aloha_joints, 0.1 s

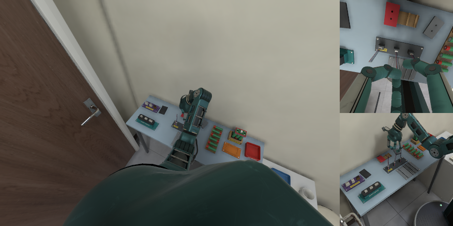R joints 58 32 87 37 -99 126, 392 -377 170, 0 0 -100, -99 -16 0, 16, tips 0 2 137, 20 12 152, -21 12 153. Torso joints 720. Base. Head -35 55. Camera 89 -42 824, 47 -33 -82, -57 -82 0
[1.012, 0.563, 1.516, 0.640, -1.724, 2.191, 0.11, 0.000, 0.002, 0.137, 0.020, 0.012, 0.152, -0.021, 0.012, 0.153, 0.720, 0.000, 0.000, 0.000, -0.610, 0.960]

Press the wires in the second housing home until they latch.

[1.015, 0.543, 1.547, 0.642, -1.735, 2.196, 0.11, 0.000, -0.002, 0.138, 0.020, 0.011, 0.153, -0.021, 0.012, 0.153, 0.720, 0.000, 0.000, 0.000, -0.609, 0.960]
